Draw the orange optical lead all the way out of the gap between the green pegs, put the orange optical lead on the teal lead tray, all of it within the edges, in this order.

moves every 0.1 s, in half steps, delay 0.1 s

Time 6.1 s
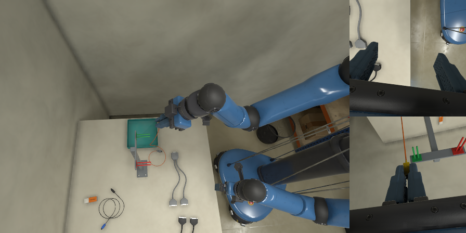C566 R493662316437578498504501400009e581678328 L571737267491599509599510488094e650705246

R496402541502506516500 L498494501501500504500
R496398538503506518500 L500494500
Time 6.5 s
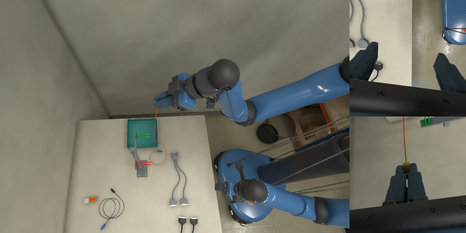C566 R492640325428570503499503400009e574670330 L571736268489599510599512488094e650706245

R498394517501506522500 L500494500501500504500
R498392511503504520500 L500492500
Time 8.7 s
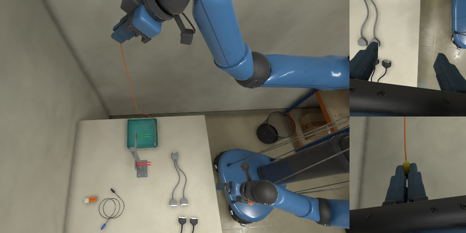C566 R469591341433573515489511401009e557612336 L570730268479597513597523488094e653707245

R494498505499500496500
hold
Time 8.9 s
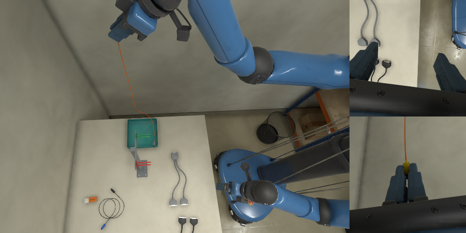C566 R468591341435575515489511401009e558608337 L570730268479597513597523488094e653707245

L500498500
hold
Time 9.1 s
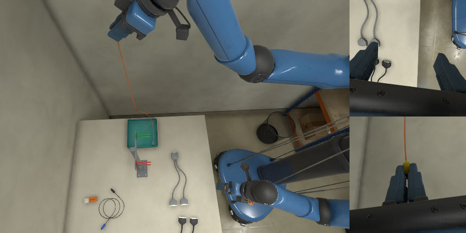C566 R468591342436575515489510401009e558607337 L570730268479597513597523488094e653707245

hold
hold
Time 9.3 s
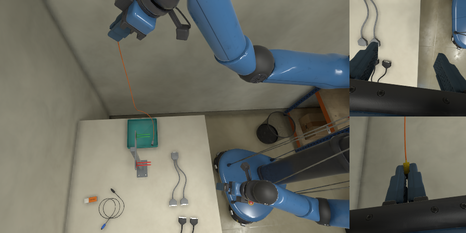C566 R468591342435575515489510401009e558608337 L570730268479597513597523488094e653706245

hold
hold
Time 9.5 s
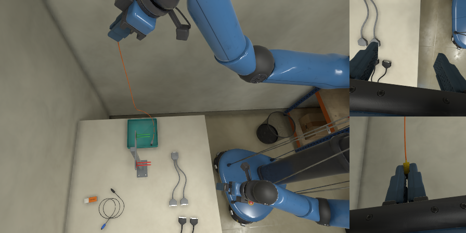C566 R468591342435575515489510401009e558608337 L570730268479597513597523488094e653706245

hold
hold
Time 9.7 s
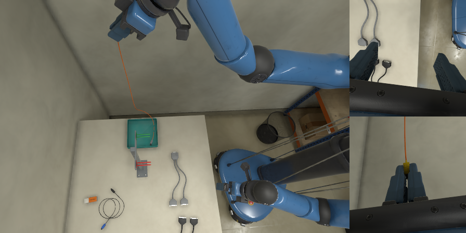C566 R468591342435575515489510401009e558608337 L570730268479597513597523488094e653706245

hold
hold
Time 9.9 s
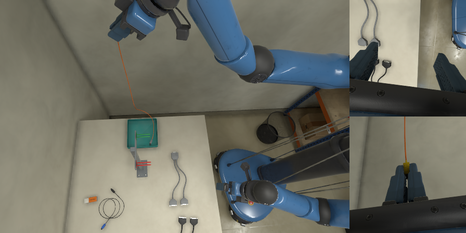C566 R468591342435575515489510401009e558608337 L570729268479597513597523488094e653706245

hold
hold
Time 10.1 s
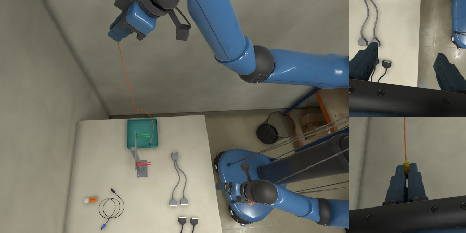C566 R468591342436575515489510401009e558608337 L570730268479597513597523488094e653706245

hold
hold
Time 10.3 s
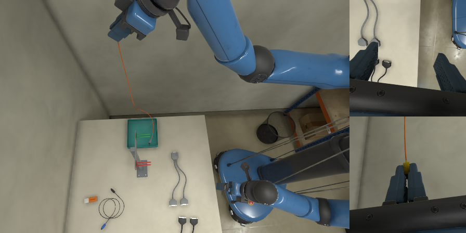C566 R468591342436575515489510401009e558608337 L570730268479597513597523488094e653706245

hold
hold
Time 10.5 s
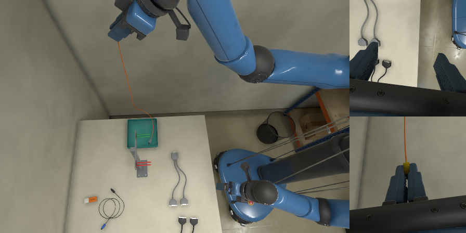C566 R468591342436575515489510401009e558608337 L570730268479597513597523488094e653706245

hold
hold
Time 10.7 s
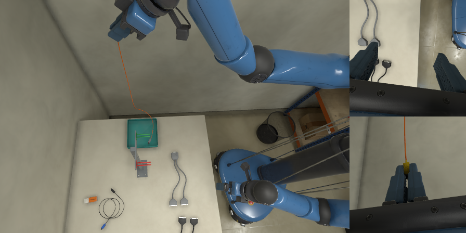C566 R468591342435575515489510401009e558608337 L570730268479597513597523488094e653706245

hold
hold
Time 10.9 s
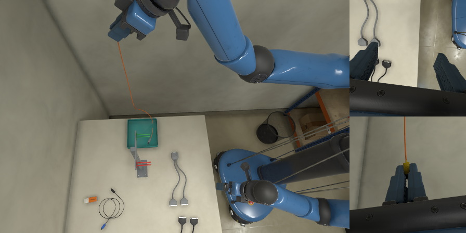C566 R468591342436575515489510401009e558608337 L570730268479597513597523488094e653706245

hold
hold
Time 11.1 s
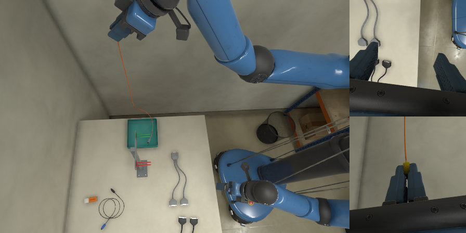C566 R468591342435575515489510401009e558608337 L570730268479597513597523488094e653706245

hold
hold
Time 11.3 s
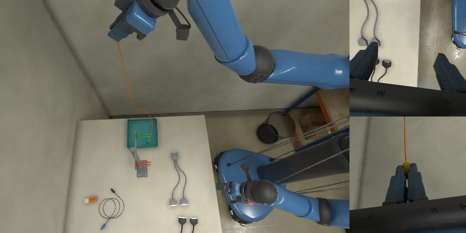C566 R468591342435575515489510401009e558608337 L570730268479597513597523488094e653706245

hold
hold
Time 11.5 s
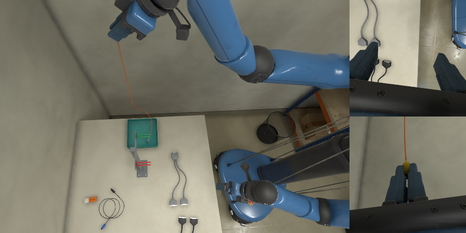C566 R468591342435575515489510401009e558608337 L570730268479597513597523488094e653706245

hold
hold
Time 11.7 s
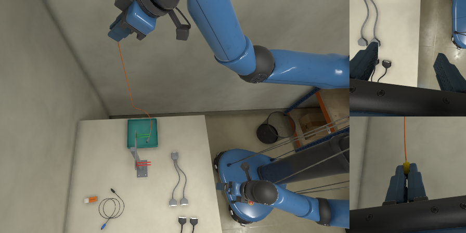C566 R468591342435575515489510401009e558608337 L570730268479597513597523488094e653706245

hold
hold
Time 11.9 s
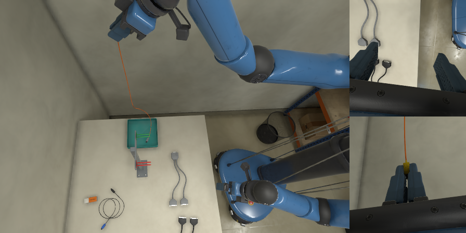C566 R468591342435575515489510401009e558608337 L570730268479597513597523488094e653706245

hold
hold
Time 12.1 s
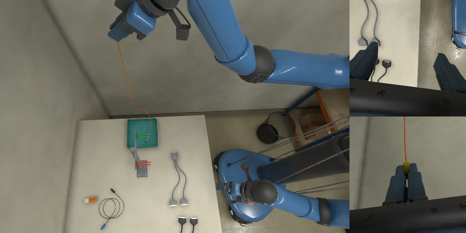C566 R468591342435575515489510401009e558608337 L570730268479597513597523488094e653706245

hold
hold
